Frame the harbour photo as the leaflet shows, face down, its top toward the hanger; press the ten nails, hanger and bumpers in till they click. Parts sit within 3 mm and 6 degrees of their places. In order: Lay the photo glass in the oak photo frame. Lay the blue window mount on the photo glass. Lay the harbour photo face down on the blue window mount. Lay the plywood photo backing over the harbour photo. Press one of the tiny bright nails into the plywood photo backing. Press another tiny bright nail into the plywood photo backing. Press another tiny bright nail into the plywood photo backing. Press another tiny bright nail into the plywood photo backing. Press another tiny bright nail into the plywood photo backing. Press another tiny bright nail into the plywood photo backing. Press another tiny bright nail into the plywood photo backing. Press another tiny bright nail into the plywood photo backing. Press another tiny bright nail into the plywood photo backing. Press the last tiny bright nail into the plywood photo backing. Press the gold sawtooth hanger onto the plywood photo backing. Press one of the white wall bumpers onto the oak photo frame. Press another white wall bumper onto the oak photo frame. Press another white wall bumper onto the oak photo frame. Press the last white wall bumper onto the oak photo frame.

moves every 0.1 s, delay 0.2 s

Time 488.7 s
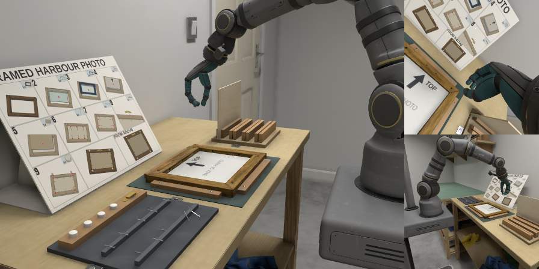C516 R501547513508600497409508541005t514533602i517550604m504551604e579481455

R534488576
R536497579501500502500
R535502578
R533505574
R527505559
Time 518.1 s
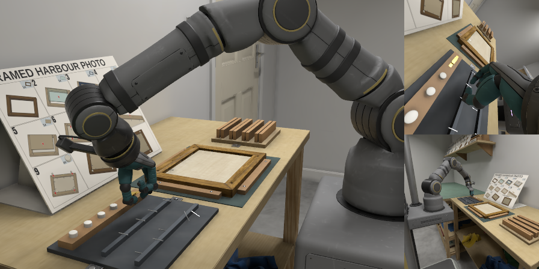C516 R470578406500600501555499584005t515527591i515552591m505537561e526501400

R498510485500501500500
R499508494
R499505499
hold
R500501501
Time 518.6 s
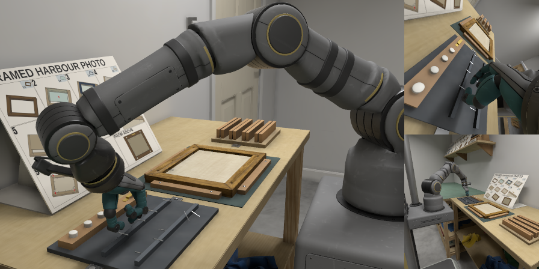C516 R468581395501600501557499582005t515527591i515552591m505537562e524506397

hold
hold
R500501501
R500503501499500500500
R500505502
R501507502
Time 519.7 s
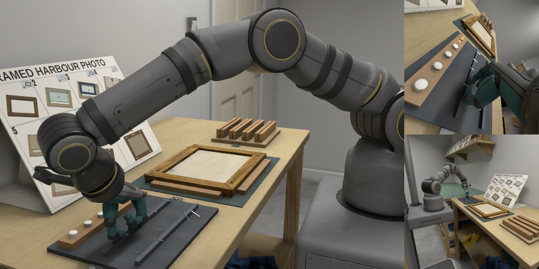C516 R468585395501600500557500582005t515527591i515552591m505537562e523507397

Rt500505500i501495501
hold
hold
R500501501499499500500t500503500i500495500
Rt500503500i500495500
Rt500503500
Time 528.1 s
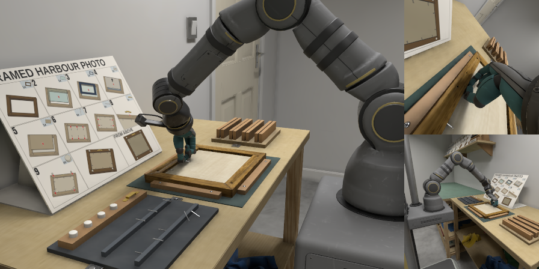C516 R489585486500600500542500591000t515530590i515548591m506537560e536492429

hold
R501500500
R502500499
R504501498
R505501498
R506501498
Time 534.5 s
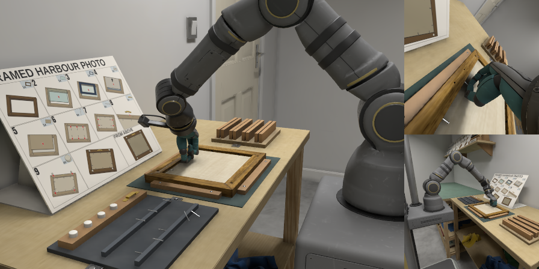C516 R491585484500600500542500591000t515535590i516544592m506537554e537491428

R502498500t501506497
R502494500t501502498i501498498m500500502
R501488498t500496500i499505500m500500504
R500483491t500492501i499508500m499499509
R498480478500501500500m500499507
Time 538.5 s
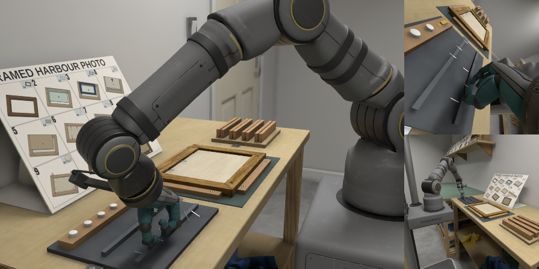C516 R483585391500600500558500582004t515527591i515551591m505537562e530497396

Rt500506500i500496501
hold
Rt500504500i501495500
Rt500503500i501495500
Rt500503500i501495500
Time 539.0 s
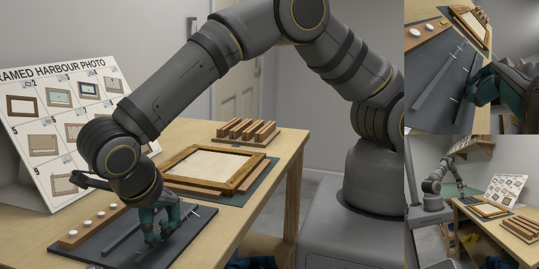C516 R483585391500600500558500582000t515533591i515547592m505537562e530497396

Rt500501500i500498500
Rt500502498i500497498m500500499
Rt501504497i501496497m500500497
Ri501496498
Rm500500497
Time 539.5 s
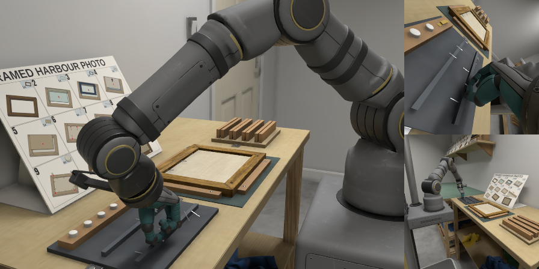C516 R483585391500600500558500582000t515534591i516544591m505537561e530497396

Rm500500497
hold
R500498501m500500497
R500495501
R500491501
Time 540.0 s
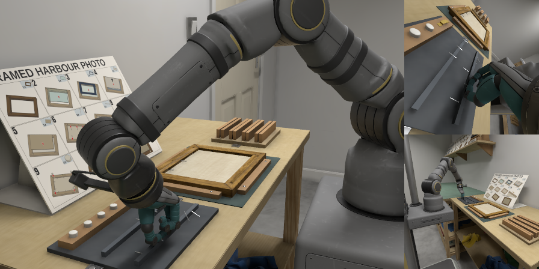C516 R483585391500600500558500582000t515534591i517544592m505537557e530497396

R501487502m500501498
R501486508500499500500
R503486517
R504489531500498500500
R506492545500498500500
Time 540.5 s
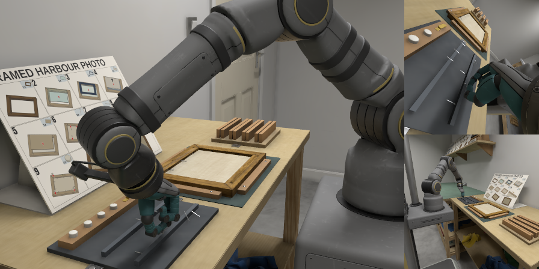C516 R483581392500600500557500582000t515534591i517544592m505538554e532495397

R508496556500497500500
R509498565500497500500
R510499568500497500500
R510499571500497499500
R510499571500497499500
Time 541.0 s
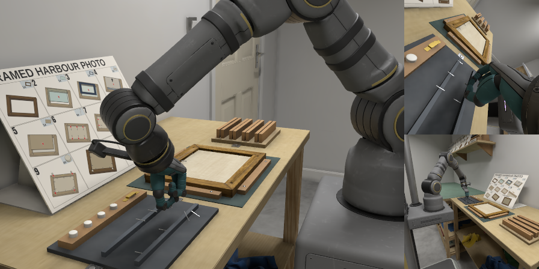C516 R486579414500600500554500584000t515534591i517544592m505538554e538488405

R510499571500497499500
R510499571500496500500
R511500571500496500500
R511500571500496500500
R510500571
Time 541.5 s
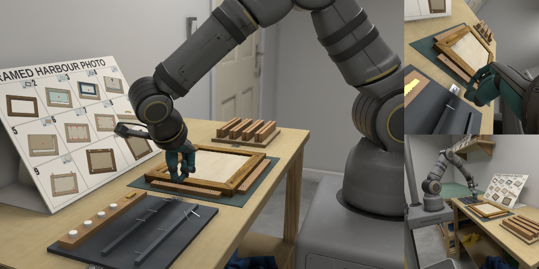C516 R490579442501600499550501586000t515534591i517544592m505538554e542485413

R510499571500497500500e503501523
R510499571501497500500e501502524
R510499571501496500500
R510500571501496500500
R510500569500496500500
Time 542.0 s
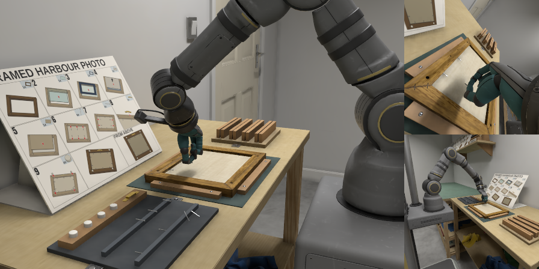C516 R494579470501600499546500589000t515534591i517544592m505538554e542485422

R510501567500497500500
R509503560500497500500
R507505549
R505509535
R503513520
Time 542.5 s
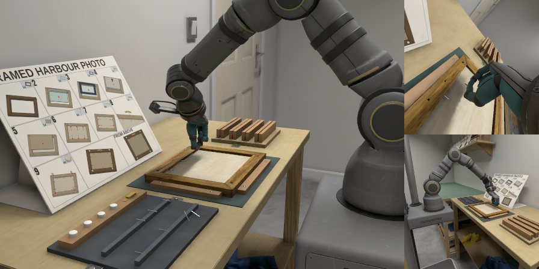C516 R498579495502600499542500591000t515534591i517544592m505538554e541489431

R502515510
R500513504
R500509502
R500505500
R500502500500499500500
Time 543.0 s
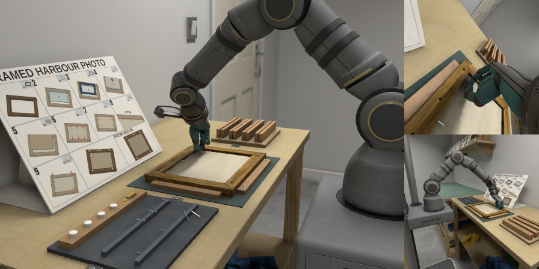C516 R499585501502600499542500591000t515534591i517544592m505538554e538492434

hold
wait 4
R500500500
R500500499
hold
hold
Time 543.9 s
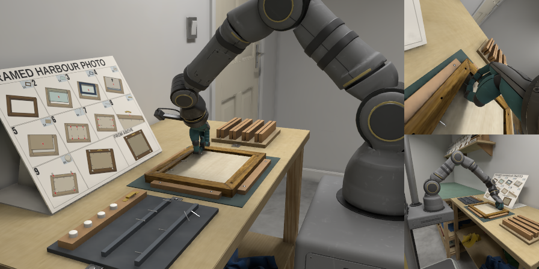C516 R499585500502600499541500591000t515534591i517544592m505538554e538492434

hold
R499500501
R498500501
R496500502
R496500502
R495500502501500501500
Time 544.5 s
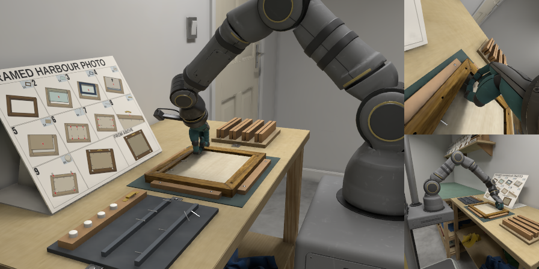C516 R498585500502600499541500591000t515534591i517544592m505538554e538493434

R495501501
R495500501
R496500501501500501500
R496500501
hold
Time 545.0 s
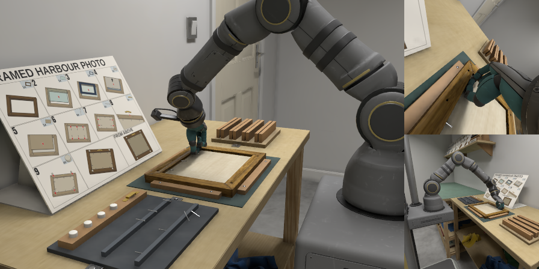C516 R497585501501600500541500591000t515534591i517544592m505538554e537493435

hold
hold
Rt500502499i500498498
Rt501500500i500499500
Rt500499500i500501500
Rt500498500i500502500
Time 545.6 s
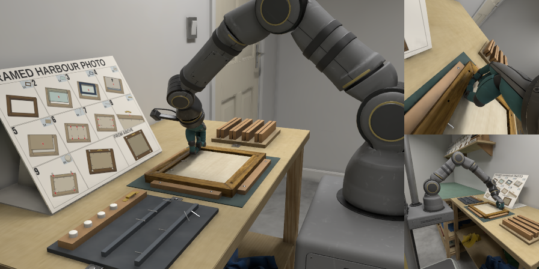C516 R496585501500600501542499591000t515534591i516544592m505538554e537494434

Rt500497500i500503500
R499500501t500496500i500504500
Rt500496500i500505500
hold
Ri500504501
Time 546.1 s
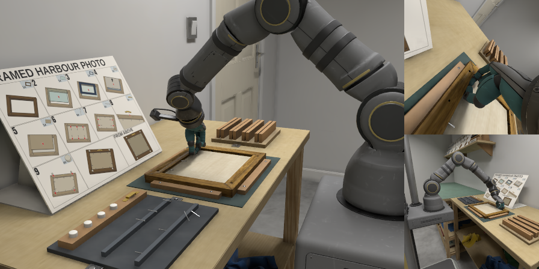C516 R496585501500600501541499591000t514530591i516547591m505538554e537494434

hold
R501500501
R503500500
R505500499
R506500498499500501500t500501500
R507500497
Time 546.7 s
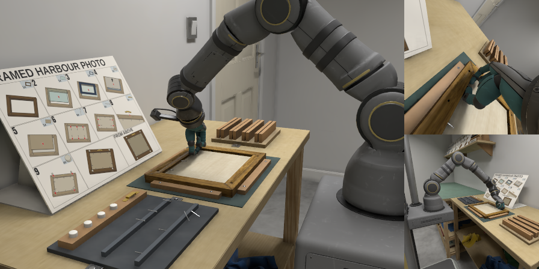C516 R497585501500600501541499591003t514528591i516551592m505538554e537493434

R508500497i500500501
R506500498i500499501
R504500499
Ri500499500
hold
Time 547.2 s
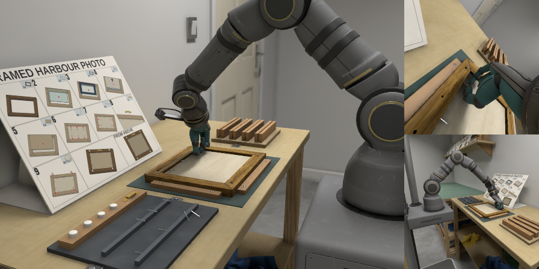C516 R499585500499600500541500591002t515529591i516550592m505538554e539491434

Rt500504500i499494500m500499508
hold
Rt500504500i500495499
Rt500504500i500497499
R499500500t500504500
R497500501t500500499
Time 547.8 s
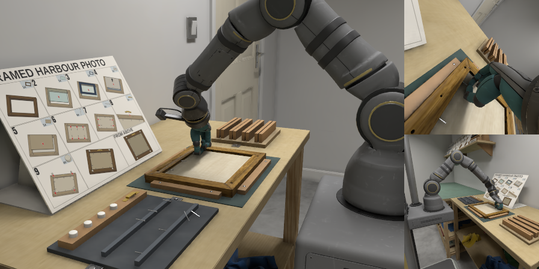C516 R499585500499600500541500591000t515533591i516544592m505537562e539491434

R495500502t501501498i501497498m500500499
R493500503i501496498m500500498
R493500504t500502499m500500497
R492500504t501505498i501495498
R492500504t501508497i501493496m500500497
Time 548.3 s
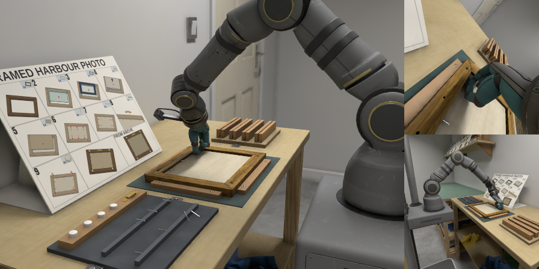C516 R498585500499600500542500591000t514533590i516543592m505537560e538493434

R492500504t502508496
R491500504t502507496m500500497
R500500500500500500500t503508496
Rm500500497
hold
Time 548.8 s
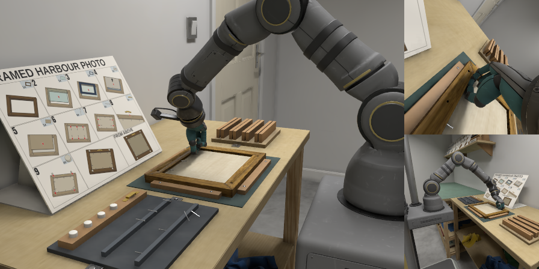C516 R496585501500600500542500591000t513533591i517543592m505537556e537494435

Rm500500498
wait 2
R501500500i500493495m500501499
Rt503506497i500494496
R502495499t501502499i500498499
R501490498t500499500i500501500m500499501
R499484492t499498500
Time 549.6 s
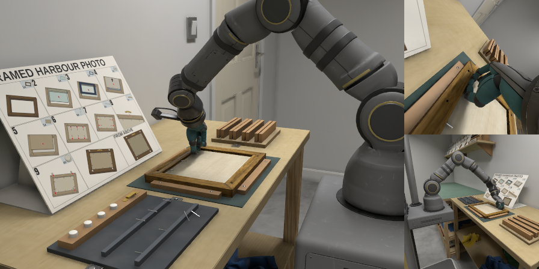C516 R497585501500600500542500591000t514533591i518543592m505538553e537493434

R496481481500501500500t500495500i500506500m500499503
R491483462500502500500t500494500i499508500m500500505
R486487443500503500500t501496500m500500505
R482493423500504500500m500500505
R479496410500504499500i499501500m500500504
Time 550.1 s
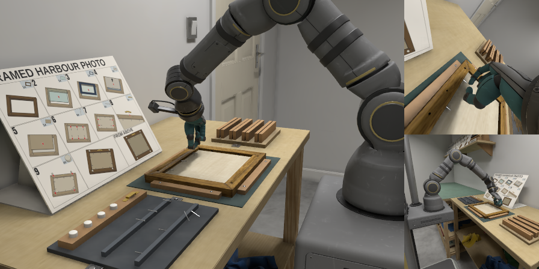C516 R495579491499600500543500590003t514528591i517550592m505536558e540489429

R477498403500505499500i498500500
R476499400500505499500m500500502
R476500399499505500500
R476500399499505500500
R476500399499505499500e483514472
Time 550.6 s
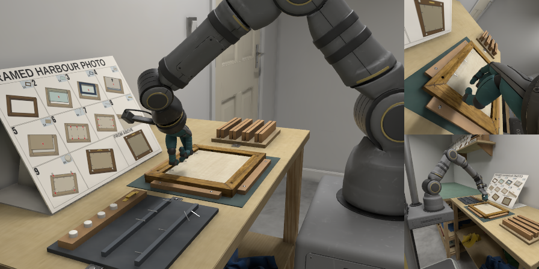C516 R485578454499600501549500587004t515527591i515551592m505536562e538487416

R477501401500505499500e480519472
R480502411500505499500
R483504424499504500500
R488507446499503500500
R492509465
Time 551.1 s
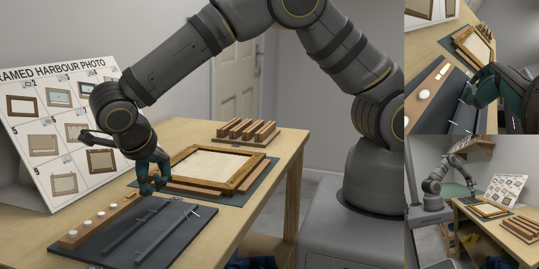C516 R476578416500600501555499584004t515527591i515551592m505536562e531494404

R496510483
R498508493
R500506499
hold
hold
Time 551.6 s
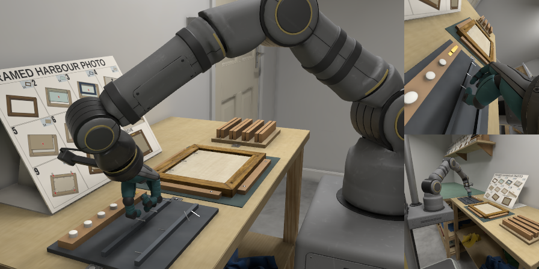C516 R473582407500600500556500583004t515527591i515551592m505536562e528498401

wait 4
R500499502
hold
hold
R501501501
R501502501
R501505501
R501507501
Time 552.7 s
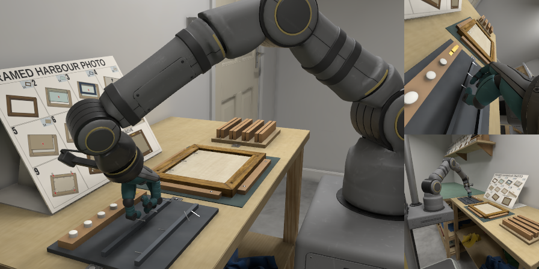C516 R474582407500600500556500583004t515527591i515551592m505536562e528498401

R501507501
R501505501
R501503501
hold
Rt500503500i500497500
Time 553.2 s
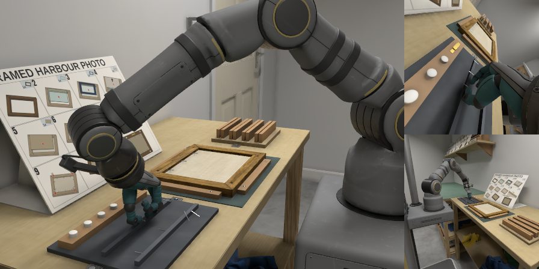C516 R474585407500600500556500583004t515527591i515551592m505536562e527499401

Rt500505500i501495500
hold
Rt500504500i501495500
Rt500503500i500495500
Rt500503500i500496500
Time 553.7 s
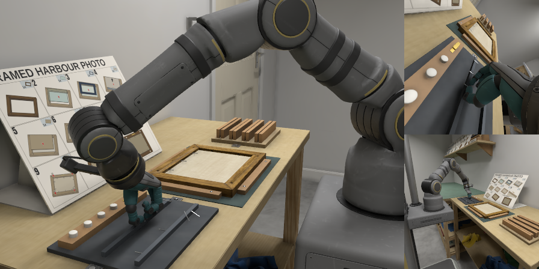C516 R474585407500600500556500583000t515531591i516547592m505536562e527499401

Rt500504500
Rt500501498i500499499
Rt501503497i501496497m500500498
Rm500500497
Rt501504498i501496498
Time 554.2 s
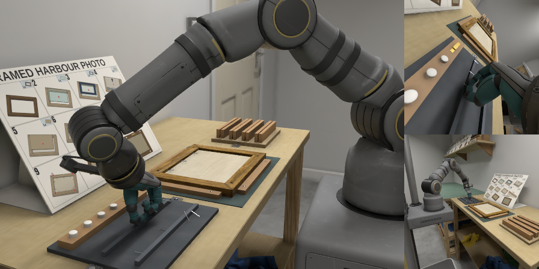C516 R474585407500600500556500583000t514533591i516544592m505536562e527499401

Rm500500497
Rm500500497
hold
Rm500500497
hold
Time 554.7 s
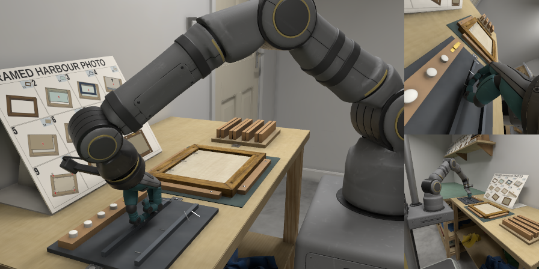C516 R474585407500600500556500583000t515533591i516544591m506536557e527499401

hold
R500497501
R500493501m500501499
R500488502
R500485504500499500500
R498485509500495500500
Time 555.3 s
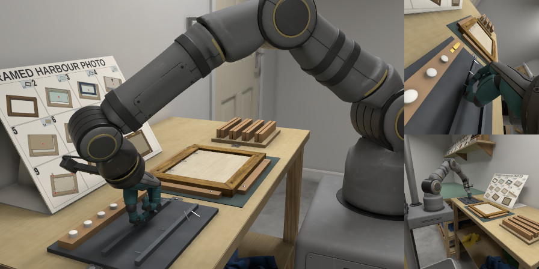C516 R474584407500600500556500583000t515532591i516543591m506537555e528499401

R496486515500490500500
R494490522500484500500
R492493528500480500500
R490496532500477500500
R488496534500475500500
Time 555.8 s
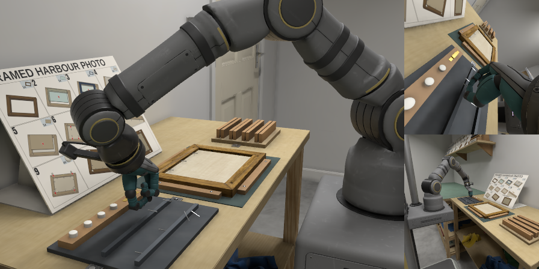C516 R473579412500600500546500589000t515532591i516543591m506537554e531495403

R488497533500474500500
R488497532500474500500
R488498530500474500500
R488498528500474500500
R489497526500473500500
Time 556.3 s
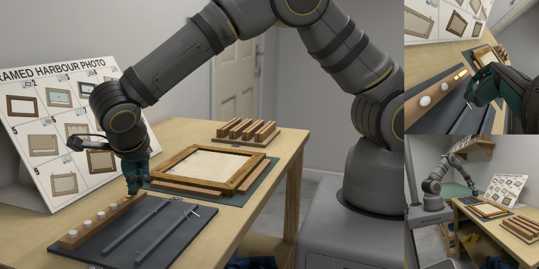C516 R468578425500600500513500599000t515532591i516543591m506537554e534490407

R489497524500473500500
R490497522500473500500
R491498521500474500500
R492498519500474500500
R492499517500474501500
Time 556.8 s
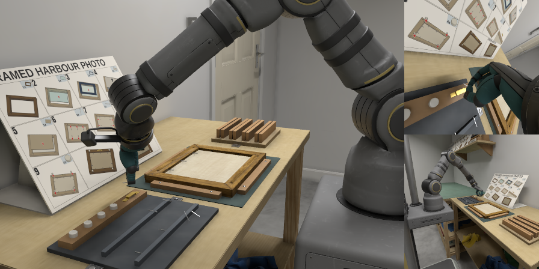C516 R463577434501600500476500597000t515532591i516543591m506537554e538487412

R493499515500474501500
R495499514500474500500
R496498513500474500500
R498498512500474500500
R499499510500474500500
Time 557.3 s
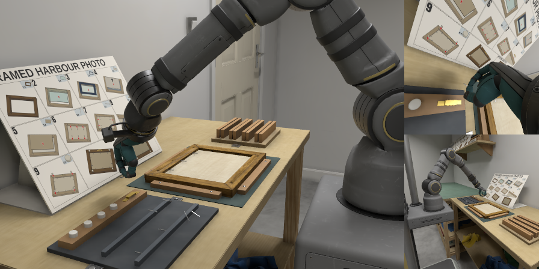C516 R461577441501600501443500582000t515532591i516543591m506537554e542484416

R501499509500474500500
R502499507500474500500
R504499507500474500500
R505500506499475500500
R507500505499476500500
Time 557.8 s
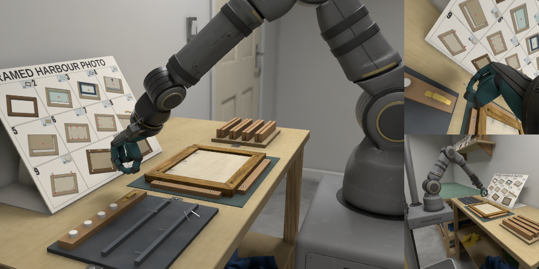C516 R461576444501600501417500556000t515532591i516543591m506537554e546482422

R508500504499477501500
R509500504500478501500
R511500503500478500500
R512501503500478500500
R514500503500477500500
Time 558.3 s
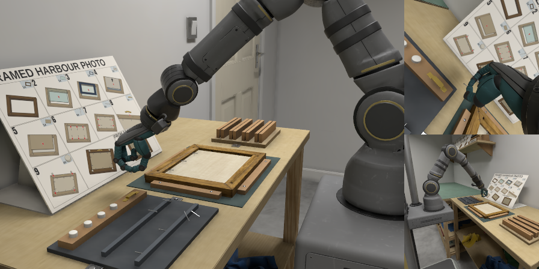C516 R464576446500600501404500527000t515532591i516543591m506537554e552482432

R516500503500476500500
R518499504500475500500
R521500504499474500500
R523499504499474501500e537532551
R525500505499473501500e537536548
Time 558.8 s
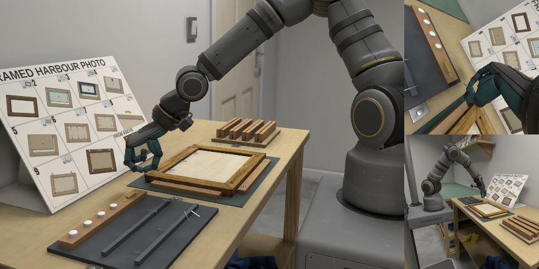C516 R470577447501600502400501494000t515532591i516543591m506537554e562488450

R527500505500473501500e537537542
R528500506500473500500
R530501506500474500500
R532501507499474500500
R534502508499474500500
